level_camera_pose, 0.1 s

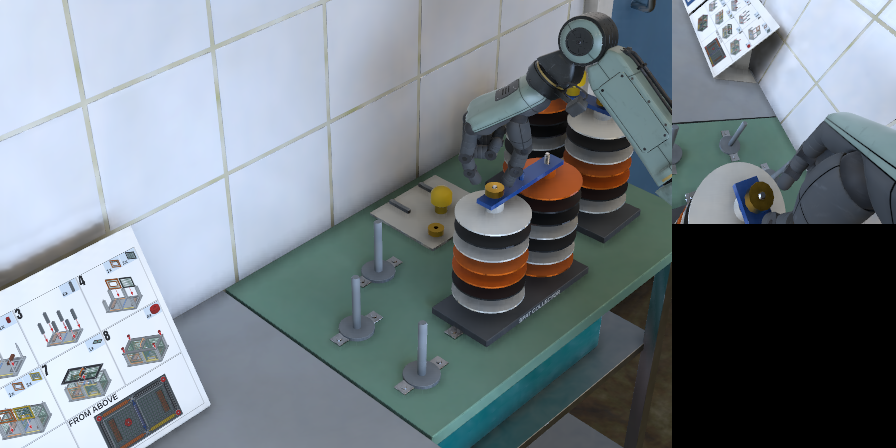R 214 957 1431, 0 100 -1, -99 0 16, 15, tips 20 32 149, 20 81 150, 8 52 89, -13 49 79. Base. Camera 1213, -2 59 81, 100 3 0
R553739608500600499401500516015t500500500i500500500m500500500r500500500 B500500500

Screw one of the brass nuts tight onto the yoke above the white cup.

R549739598500600500401500517015i500499500 B500500499
